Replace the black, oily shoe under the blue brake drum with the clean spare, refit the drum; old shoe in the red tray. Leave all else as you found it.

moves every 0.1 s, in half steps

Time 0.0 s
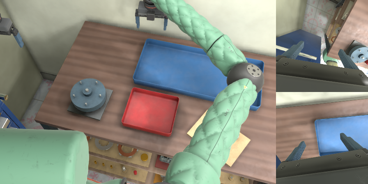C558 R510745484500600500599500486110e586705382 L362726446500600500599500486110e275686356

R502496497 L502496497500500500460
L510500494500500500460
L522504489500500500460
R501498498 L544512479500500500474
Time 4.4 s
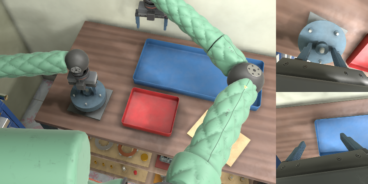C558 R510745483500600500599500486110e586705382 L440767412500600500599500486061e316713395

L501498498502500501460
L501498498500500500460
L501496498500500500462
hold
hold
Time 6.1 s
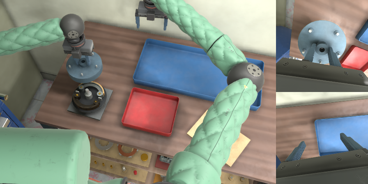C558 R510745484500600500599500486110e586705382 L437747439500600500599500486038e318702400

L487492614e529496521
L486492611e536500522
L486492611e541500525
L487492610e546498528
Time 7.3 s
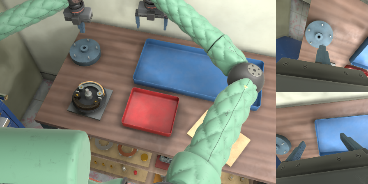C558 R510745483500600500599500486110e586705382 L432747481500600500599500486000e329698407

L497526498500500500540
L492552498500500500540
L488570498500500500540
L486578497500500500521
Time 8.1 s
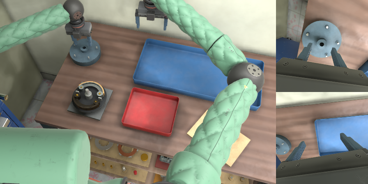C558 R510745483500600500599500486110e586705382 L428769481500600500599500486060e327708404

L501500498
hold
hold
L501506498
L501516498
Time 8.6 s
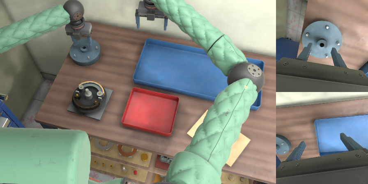C558 R510745483500600500599500486110e586705382 L428770481500600500599500486060e327708404

L502530497
L502536497
L501530498
L501518498
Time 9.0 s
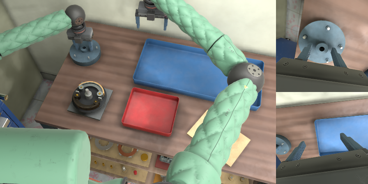C558 R510745483500600500599500486110e586705382 L428777481500600500599500486060e328712404

hold
hold
L501496498500500500460
L501496498500500500460
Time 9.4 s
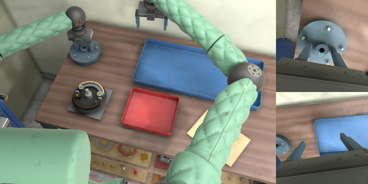C558 R510745483500600500599500486110e586705382 L428779481500600500599500486060e328712403

L501496498500500500460
L501496498500500500460
L501498498500500500462
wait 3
R492498489500496500460
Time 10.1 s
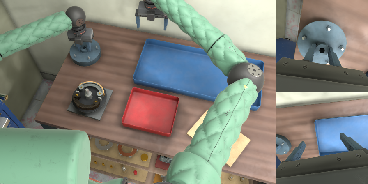C558 R510745483500600500599500486110e586705382 L428778481500600500599500486039e328712403

R481500476500490500460
R465504455500480500460
R450506438500472500460
R439508425500466500460
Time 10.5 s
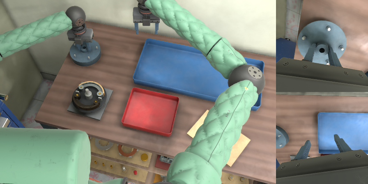C558 R503746475500600500600500500067e587707381 L428778481500600500599500486039e328712403

R434508422500466500473e493516501
R431510418499464502500e489514503
R435510420499464502500
R434512417500464500500
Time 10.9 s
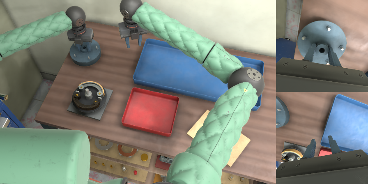C558 R488749459500600500597500526040e587709381 L428778481500600500599500486039e328712403

R432510416500462500500
R431508418499462502500
R433510419497464501500e474514513
R431512418498464499500
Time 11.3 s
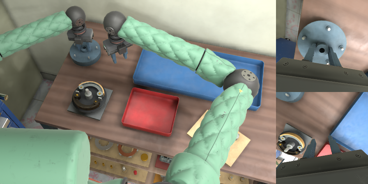C558 R473752442500600500586500551040e583712382 L428778481500600500599500486039e328712404

R433510419500464500500
R432510416499462502500
R434510417499462502500
R433508419500462500500
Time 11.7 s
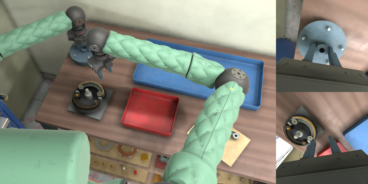C558 R458755425500600500568500573040e577715385 L428778481500600500599500486039e328713404

R433508419500464500500
R433510419500464500500e452508521
R435510420499464502500
R443508429499468502500
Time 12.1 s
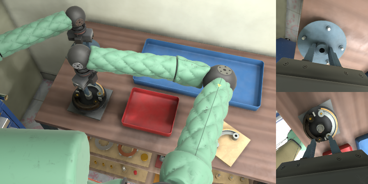C558 R443757408500600500546500589040e567717390 L428778481500600500599500486039e329712404

R455506441500474500500
R469502457500482500500
R481500476498490499500
R492500489
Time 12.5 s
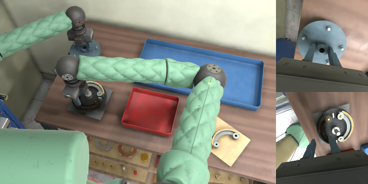C558 R436758399500600500534500594040e560718392 L428778481500600500599500486039e329712404

hold
hold
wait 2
R502496497
R503494495
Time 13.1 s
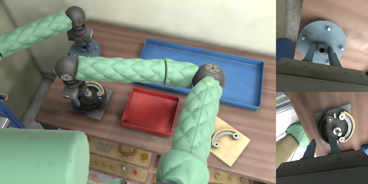C558 R435758399500600500533500595040e559719393 L428778481500600500599500486039e329712404

hold
hold
hold
R502506501502498501500
R501520503
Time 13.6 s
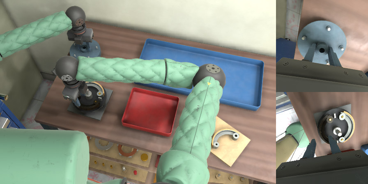C558 R435759399500600500532500595040e560719392 L428778481500600500599500486039e329712404

R502540501500498500500
R501554498
R502558497
R501550498
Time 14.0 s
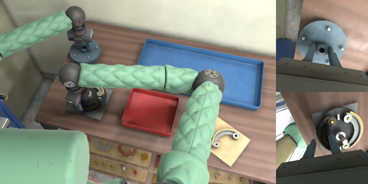C558 R435771399500600500531500595040e560724390 L428778481500600500599500486039e329712404

R504538497
R501520498
R501506498
hold
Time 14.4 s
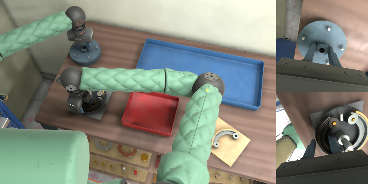C558 R436775399500600500531500595040e560727389 L428778481500600500599500486039e329712404

hold
R501498498500500500460
hold
hold
hold
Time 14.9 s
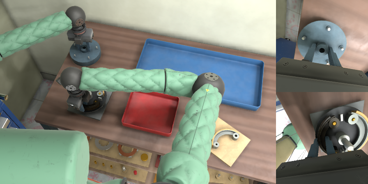C558 R436776399500600500531500595021e560727389 L428778481500600500599500486039e329712404

hold
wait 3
R502482497
R502466497
R501450498
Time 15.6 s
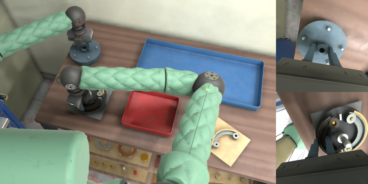C558 R436773399500600500531500595021e560726390 L428778481500600500599500486039e329712404

R501440498
R511436497500498500500
R524444495
R552458493500494500500e550472489
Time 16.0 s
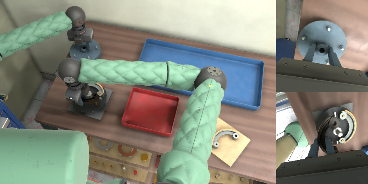C558 R437762399500600500530500595021e562720391 L428778481500600500599500486039e329712404

R581472490500488500500
R604486487500486500500
R613494486500484500500
R618498486500484500500
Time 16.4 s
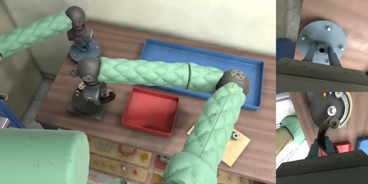C558 R458757396500600500521500598021e582716382 L428778481500600500599500486039e329712404

R615500487500484500500
R613500486500484500500
R613498486500484500500
R616498485501484498500e599474413
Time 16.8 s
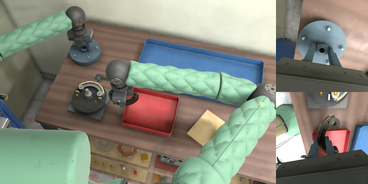C558 R482758393499600500509500600021e605712365 L428778481500600500599500486039e328713403

R615500487499486497500e594472410
R606510486498486499500e583480409
R592524487500488500500
R559550492500492500500
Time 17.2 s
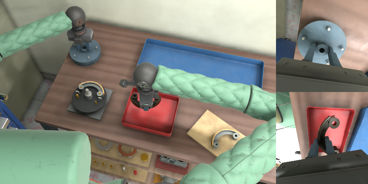C558 R505760390500600500498500600021e622707345 L428778481500600500599500486039e328713403

R527566497
R505558498
R499536497
R498514499
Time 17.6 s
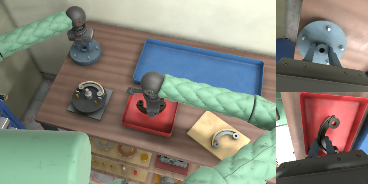C558 R509772390500600500497500600021e624712340 L429778481500600500599500486039e329713404

R499502497
hold
hold
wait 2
R498498499
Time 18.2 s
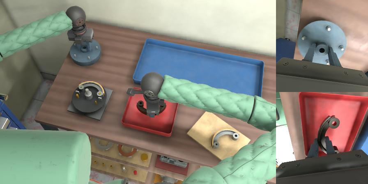C558 R509773390500600500497500600021e624713340 L429778481500600500599500486039e329713404

R496498500
hold
hold
hold
R499508497
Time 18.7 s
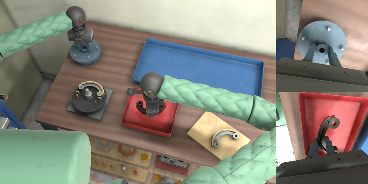C558 R508773390500600500497500600021e624713341 L429778481500600500599500486039e329713404

R498524499
R500540500
R500548500
R499542497
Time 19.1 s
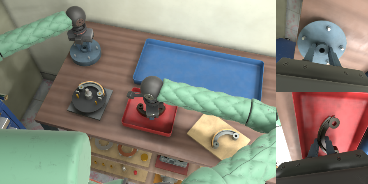C558 R508781390500600499497501600021e623717340 L429778481500600500599500486039e329713404

R499526497501500498519
R499510497
hold
hold
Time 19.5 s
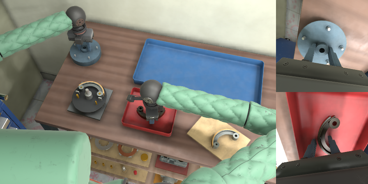C558 R508785390500600500497500600040e623718340 L429778481500600500599500486039e329713404

R498496499
R498484499
R501468498e500482509
R501442498
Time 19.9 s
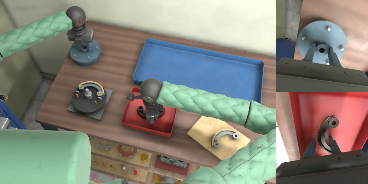C558 R508782390500600500497500600040e623717340 L429779481500600500599500486039e329713404

R504420497500498500500
R521422491500494500500
R546438484500492500500
R574466475500488500500
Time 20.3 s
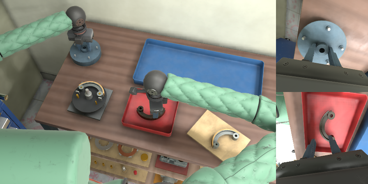C558 R513767388500600500494500600040e628709336 L429779481500600500599500486039e329713404

R595488470500482500500
R604500466500480500500
R603500468500482500500
R600500469500482500500e543462394
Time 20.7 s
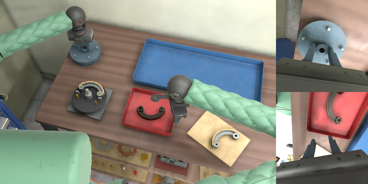C558 R534766382500600500480500598040e639701313 L429779481500600500599500486039e328713403

R600500469500482500500e535460396
R603500468500482500500e530462393
R603500468500482500500
R600500469500482500500
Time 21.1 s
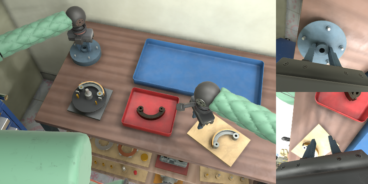C558 R557767375499600500467499594040e646692287 L429779481500600500599500486039e328713404

R597502470499482497500
R586508473499484497500
R566514477500488500500
R540518486500492500500
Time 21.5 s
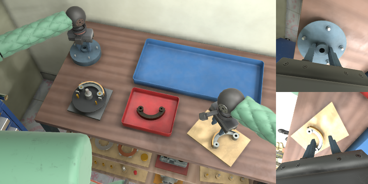C558 R575769369499600500456500590040e647686269 L429779481500600500599500486039e329713404

R516518493
R501510498
R498502499
hold
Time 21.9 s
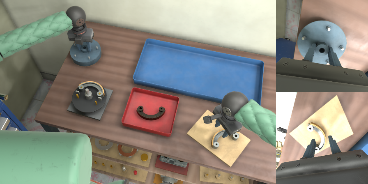C558 R577772368500600500455500589040e647686268 L429779481500600500599500486039e329713404

hold
R503506502
R508520507
R508538507500498500500
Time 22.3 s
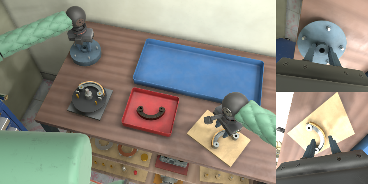C558 R578776369500600500455500589040e647686268 L429779481500600500599500486039e329713404

R504550505
R501544503
R498526499
R499510497
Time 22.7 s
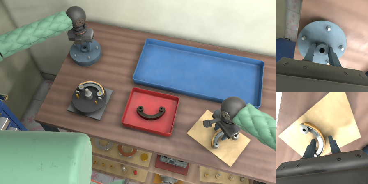C558 R579784370500600500454500589040e647689271 L429779481500600500599500486039e329713404

hold
hold
R497496498501500498460
hold
R498496499500500500500
